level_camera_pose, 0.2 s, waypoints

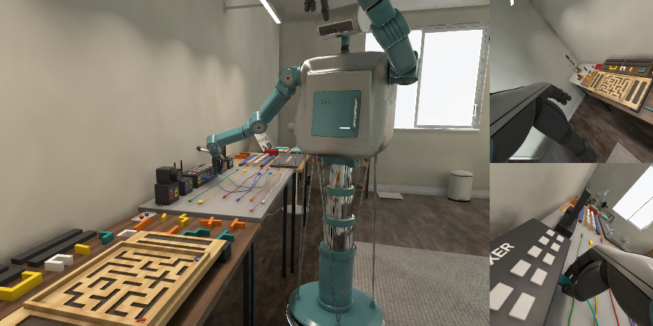R -170 387 1867, -12 99 8, 44 -2 90, 10, tips 12 35 124, 21 62 126, 4 59 125. L 201 -251 929, 0 100 0, 58 0 82, 96, tips 15 12 123, 21 -106 124, 4 -106 125. Base. Camera 436, 0 18 98, 100 0 0
R457597717488599508544498590010t500500500i500500500m500500500 L550437482500600500558500582096t500500500i500500500m500500500 B500500500

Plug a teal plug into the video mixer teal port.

R454596717486599508543499590000t505524491i499481493m501491496
